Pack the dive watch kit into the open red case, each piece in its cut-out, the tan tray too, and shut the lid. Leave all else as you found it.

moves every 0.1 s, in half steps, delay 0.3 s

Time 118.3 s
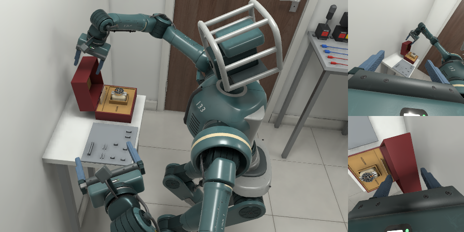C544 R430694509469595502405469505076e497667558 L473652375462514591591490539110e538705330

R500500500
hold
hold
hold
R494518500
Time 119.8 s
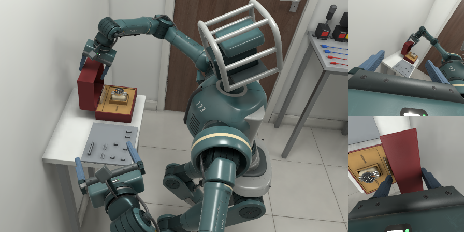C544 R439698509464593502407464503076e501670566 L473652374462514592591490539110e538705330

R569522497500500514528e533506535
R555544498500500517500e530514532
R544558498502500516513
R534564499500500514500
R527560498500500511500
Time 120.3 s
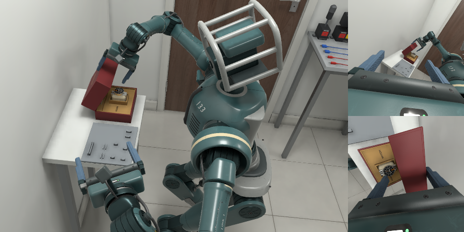C544 R456699508454589502411454503102e508670573 L473652375462514592591490539110e538705330

R521550498500500508500
R518542498499500507500
R517530500500500506500
R517522500
R513514498
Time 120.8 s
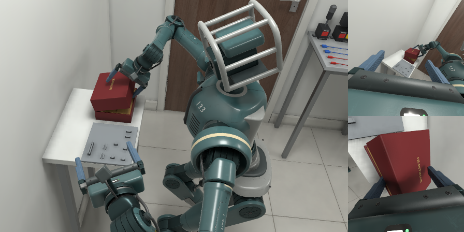C544 R464715507443582503418443503110e513678579 L473652374462514591591490539110e538705330

R510514498
R507512501
R504512501
hold
hold
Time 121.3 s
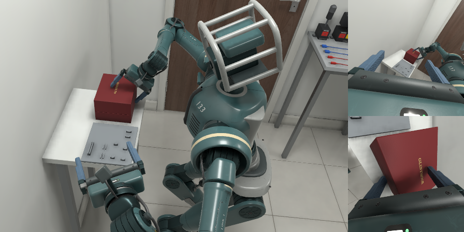C544 R467720507442582503418442503110e514680580 L473652375462514591591490539110e538705330

hold
R511484500
R520466500500500497500
R525448500500500494500
R525436500500500489500
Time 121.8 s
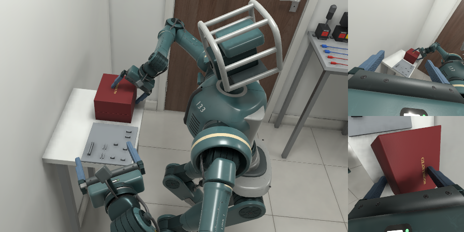C544 R468720507442582503418442503110e514681580 L473652375462514591591490539110e538705330

R527420498500500483500e501450490
R528412497498500479500e500446486
R523426497498500482500
R516448498500500486500
R508470500500500492500
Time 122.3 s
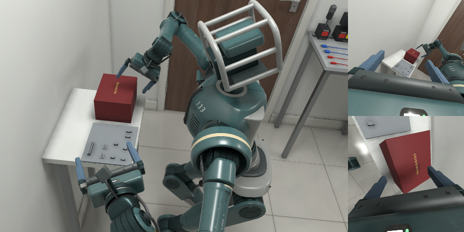C544 R475701507452588503412452503110e514670578 L473652375462514591591490539110e538705330

R506482500
R503492500
hold
R497500500501500499500
hold
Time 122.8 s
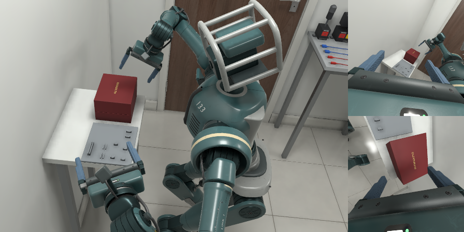C544 R478693507458591502409458503110e514666576 L473652375462514591591490539110e538705330

hold
hold
hold
hold
hold
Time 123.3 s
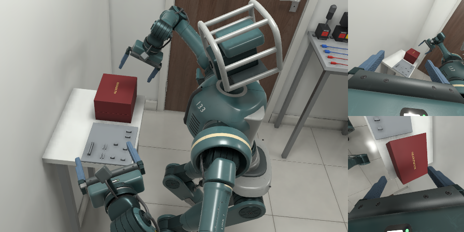C544 R478693507459591503409459503110e514665576 L473652375462514591591490539110e538705330

hold
hold
hold
hold
hold
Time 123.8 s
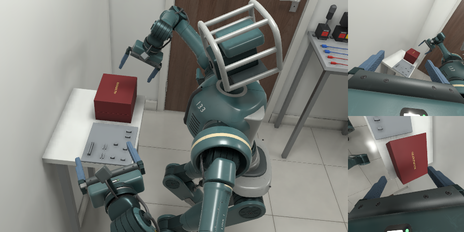C544 R478693507459591503409459503110e514665576 L473652375462514591591490539110e538705330

done
